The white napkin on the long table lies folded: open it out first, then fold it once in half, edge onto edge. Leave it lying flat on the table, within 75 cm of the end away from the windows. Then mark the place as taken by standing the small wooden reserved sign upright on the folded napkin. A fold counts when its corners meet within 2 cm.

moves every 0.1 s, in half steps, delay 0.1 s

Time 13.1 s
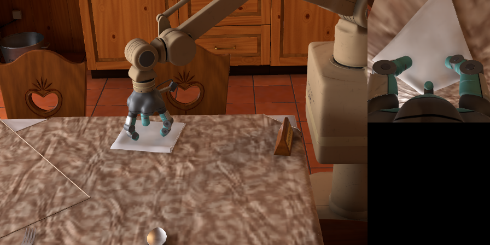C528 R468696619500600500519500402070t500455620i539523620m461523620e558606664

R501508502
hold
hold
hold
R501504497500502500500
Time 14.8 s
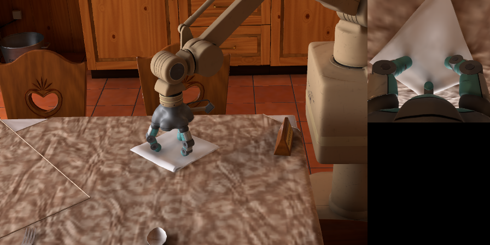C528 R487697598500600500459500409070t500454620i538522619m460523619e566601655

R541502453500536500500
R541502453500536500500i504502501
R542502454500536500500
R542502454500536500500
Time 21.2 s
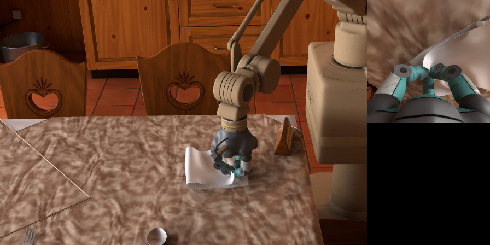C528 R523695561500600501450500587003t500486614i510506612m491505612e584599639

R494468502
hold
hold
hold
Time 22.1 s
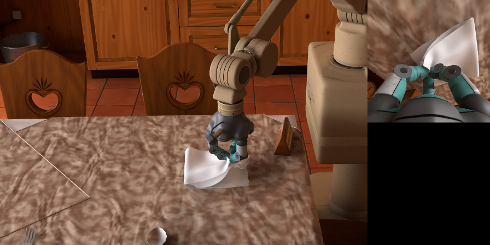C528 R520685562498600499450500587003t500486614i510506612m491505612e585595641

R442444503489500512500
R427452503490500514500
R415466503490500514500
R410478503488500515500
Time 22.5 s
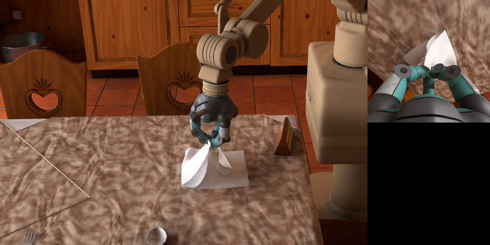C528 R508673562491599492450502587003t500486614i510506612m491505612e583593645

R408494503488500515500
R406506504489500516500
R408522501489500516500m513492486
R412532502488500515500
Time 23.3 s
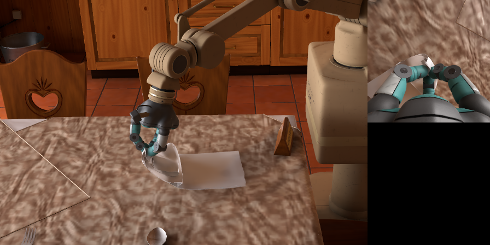C528 R471680562471593476449506586003t500487614i510506612m491505612e568613645

R468556500491500511500t500511491m514492485
R481546500494500508500i486492486
R491526503
hold
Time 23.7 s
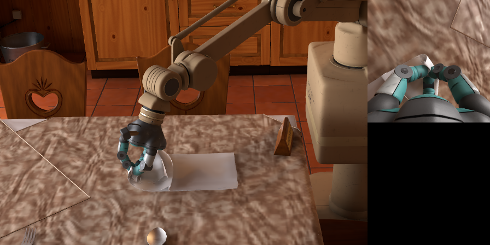C528 R463693562464589471449507585003t500487614i510506612m491505613e564622645

hold
R502498499
hold
hold
hold
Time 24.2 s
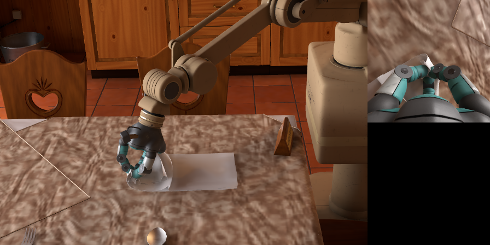C528 R462694562464588471449507585003t500487614i510506612m491505613e564623645

Rt500509492i488493488m512493487
Rt500499499i499499499m501499498
Rt500487504i512507506m488507505
Rt500482505i517510507m483510507
Rt500484505i518510507m483510507
Ri511506503m489506503
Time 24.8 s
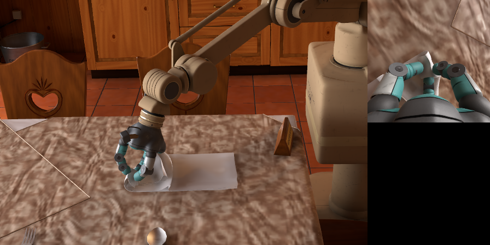C528 R462694562464588471449507585027t500474618i520511617m480511617e564622645

Rm495503501
Rt500499500
R502488499501496497500
R504470501506490494500
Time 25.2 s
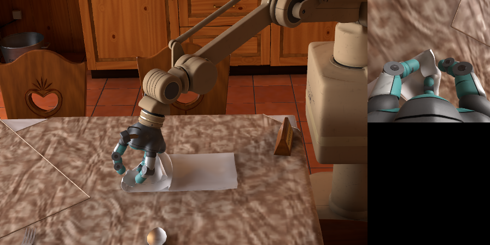C528 R463694562464589471448507585042t500468620i527516619m473515619e564622645

R513456502512486492500
R528452501516482490500
R542458501517480488500
R554470503519478487500
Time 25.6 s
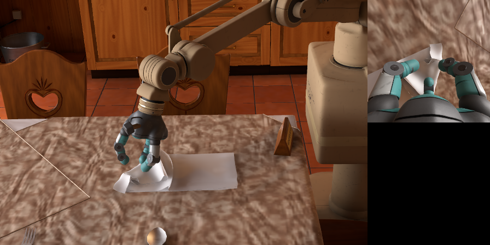C528 R467685562473593476439503579042t500468619i528516619m473516619e564622645

R560482503519478487500
R564490502517480488500
R560496503517482488500
R552502504515482489500
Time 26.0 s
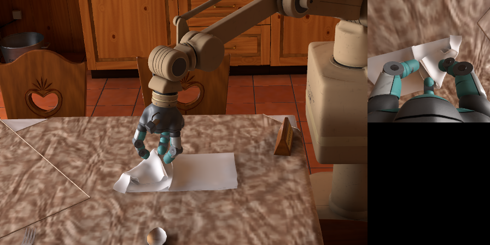C528 R481681563486598486426499568042t500468619i528516619m473516619e569614643

R538504500510486492500
R519502500505494496500
hold
hold
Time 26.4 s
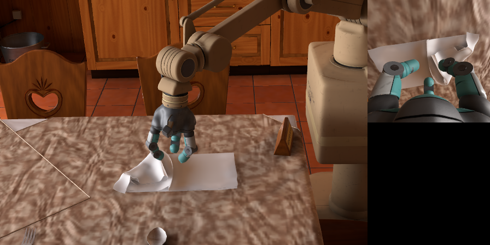C528 R486682563490599490422498563042t500468619i528516619m473516619e570613642

hold
R501522497500496500500
R501546496499492503500
R501552496499490504500
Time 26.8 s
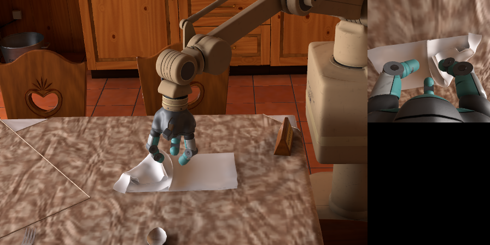C528 R486685563490599490421498561042t500468619i528516619m473516619e570614642

R498542501
R484532508500496500500
R465524516498498501500
R448512522496500506500
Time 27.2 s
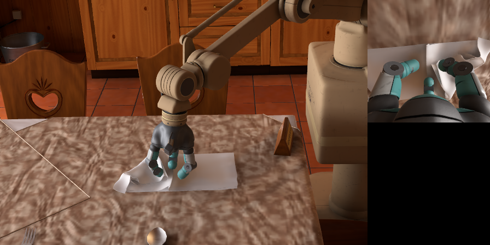C528 R484694564489599489418497558042t500468619i528516619m473516619e569618642

R439500525492500513500
R432496525489500518500
R433496527487500519500
R433496527488500521500
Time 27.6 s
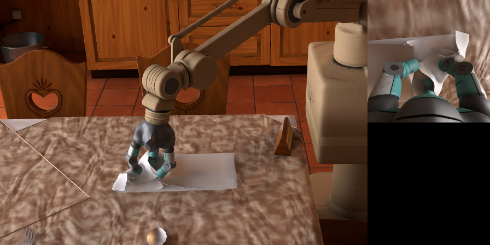C528 R470695568479596483419493558042t500468619i528516619m473516619e564622645

R433494527488500521500
R433496527488502521500
R433498527489502523500
R433496527489500525500
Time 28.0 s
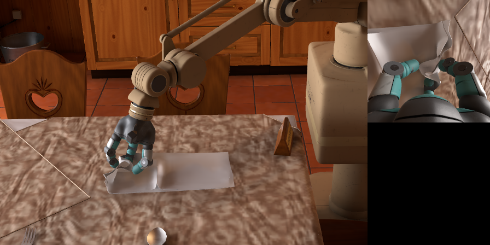C528 R455694574465590475421486560042t500468619i528516619m473516619e561623649

R434496524487500525500
R435498526486502528500
R439494525489502529500
R463472515492500520500
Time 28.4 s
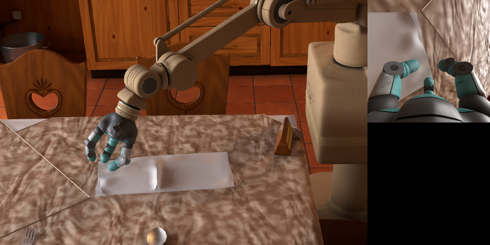C528 R439693580447578467426476562042t500468619i528516619m473516619e557625654

R489452506497500505500
R510440499502502493500
R525440492507502483500t500499500m499501500
R548446486509502478500
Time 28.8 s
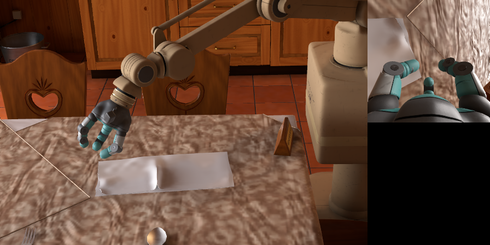C528 R439684580447578467426477563042t500468619i528516619m473516619e558621655

R570456481510504473500
R583468476511504471500
R587480475512504473500
R580490480511504475500
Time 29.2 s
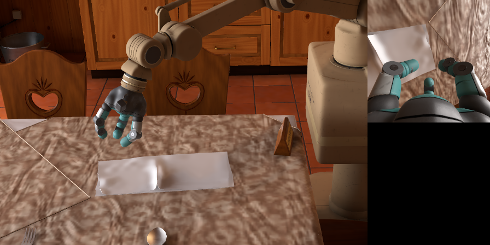C528 R454675576463590475424486563044t500467619i528516619m472516619e562614652

R568494482508502478500
R539498489504502486500
hold
hold
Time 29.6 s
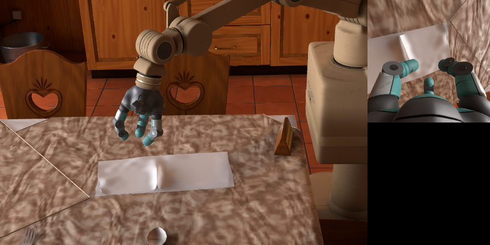C528 R466674573474594480423492564044t500467619i528516619m472516619e565610650

hold
hold
R531506498505494496500t500498500i502501500m498501500
R562512496509490490500
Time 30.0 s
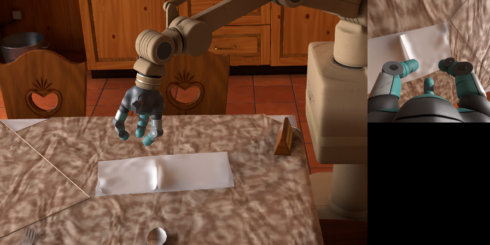C528 R466675573475595480423493564044t500467619i528516619m472516619e565610650

R583516495513486487500t500495500i505503500m495503500
R589522495514484485500t500498500i502501500m498501500
R594530496516484484500t500496500i504502500m496502500
R593538494515482482500t500494500i506503500m494503500
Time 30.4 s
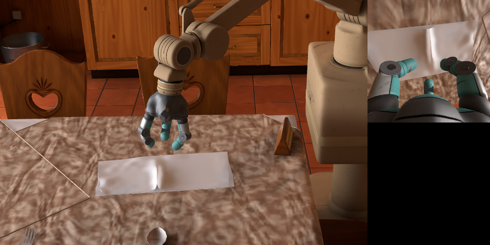C528 R484679572485598487416494554051t500464620i531518619m469518619e571602649

R582548494515484482500t500491500i508505500m492505500
R566554495514486485500
R544554498513488487500
R523548499509490490500
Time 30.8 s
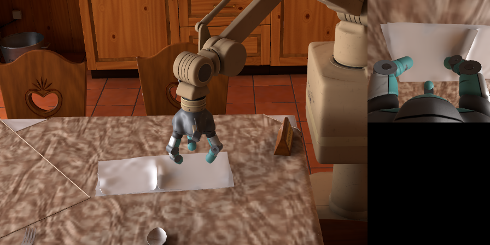C528 R501691572497600498410499543068t500455620i538522619m461522619e574602644

R508534499504494494500
R503520501
R501514502
R500512500
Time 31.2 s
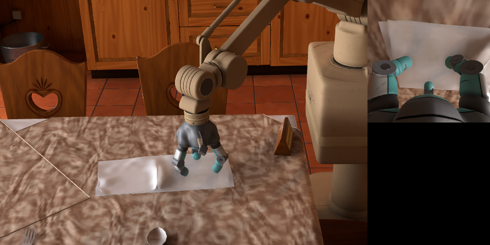C528 R502697572500600500409500541070t500454620i539523619m461523619e574606643

R500508500
hold
hold
R519502500m500500501
R542502501500502500500i500500501
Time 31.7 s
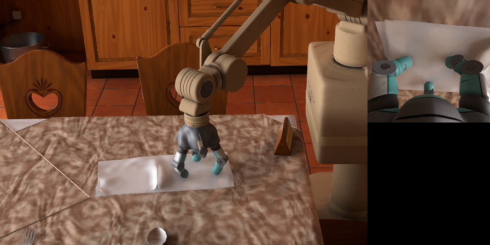C528 R502698572500600500409500541070t500454620i539523619m461523619e574606643

R563502498
R571502499499502498500
R567502499499502498500
R551498500499500498500t500502500i498499500m501499500
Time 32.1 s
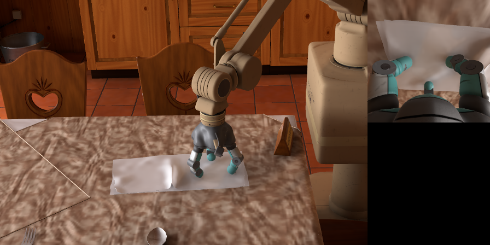C528 R513698572499600500409499542071t500455620i540523620m461522620e579599643

R520476496500490500500t500505500i495497500m504498500
R487452492499480503500t500509497i488493496m512493496
R455446486497470503500t500518493i477487489m522487489
R430456479497466503500t500500501i499500500m500500501
